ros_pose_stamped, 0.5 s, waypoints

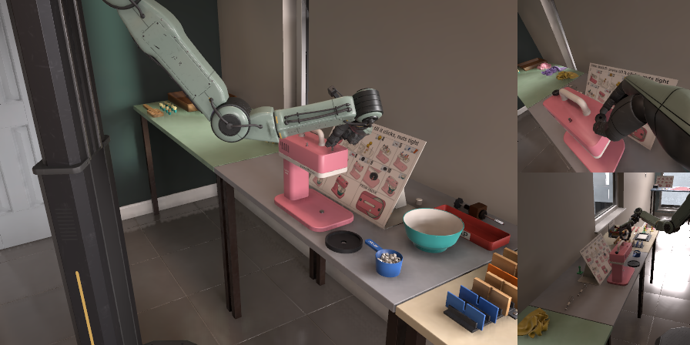R 603 167 1084, -51 43 -75, 65 76 0, 10, tips 21 35 149, 21 75 151, 9 53 80, -13 50 71. Base. Camera 405 -1178 1549, -2 92 -39, 100 1 -3
pose: {position: {x: 0.6034, y: 0.1667, z: 1.0840}, orientation: {x: -0.322, y: -0.878, z: -0.121, w: 0.334}}
gripper: {position: 0.0100}
thumb: {thumb_x: 0.0210, thumb_y: 0.0347, thumb_z: 0.1490}
index: {index_x: 0.0207, index_y: 0.0749, index_z: 0.1506}
middle: {middle_x: 0.0086, middle_y: 0.0526, middle_z: 0.0799}
ring: {ring_x: -0.0133, ring_y: 0.0502, ring_z: 0.0708}
base: {forward: 0.0000, left: 0.0000, turn_left: 0.000}

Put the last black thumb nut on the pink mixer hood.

pose: {position: {x: 0.6038, y: 0.1668, z: 1.0767}, orientation: {x: -0.320, y: -0.880, z: -0.116, w: 0.332}}
gripper: {position: 0.0000}
thumb: {thumb_x: 0.0216, thumb_y: 0.0400, thumb_z: 0.1480}
index: {index_x: 0.0212, index_y: 0.0693, index_z: 0.1493}
middle: {middle_x: 0.0085, middle_y: 0.0526, middle_z: 0.0801}
ring: {ring_x: -0.0134, ring_y: 0.0508, ring_z: 0.0710}
